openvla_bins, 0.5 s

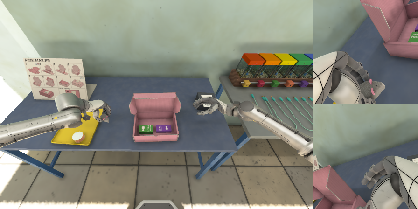R 228 22 736, -90 35 25, -9 -71 70, 48, tips 13 19 134, 25 83 135, 7 83 135, -11 84 131. L -302 72 757, -1 67 74, -53 63 -57, 32, tips 14 -25 134, 25 -73 136, 7 -75 136, -11 -68 131. Base. Head 0 48. Camera 730, 0 -67 -74

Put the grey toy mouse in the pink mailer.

128 128 128 128 128 128 118 128 128 128 128 128 128 128 128 128 128 128 128 207 158 92 129 107 105 43 128 128 127 128 128 128 128 128 128 128 128 128 128 128 128 128 128
